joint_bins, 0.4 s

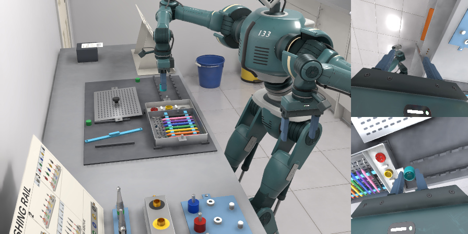R joints 104 61 -106 122 -86 84 -97, 379 -241 100, 0 -1 -100, -38 -92 0, 29. L joints 135 100 -115 122 -86 111 -86, 293 442 172, 0 0 -100, 94 -34 0, 75. Torso joints 391. Base. Camera 1119 1200 785, -43 -78 -46, -87 49 -1

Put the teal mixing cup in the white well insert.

118 80 129 144 121 115 182 58 128 128 128 128 128 128 128 174 128 128 128 128
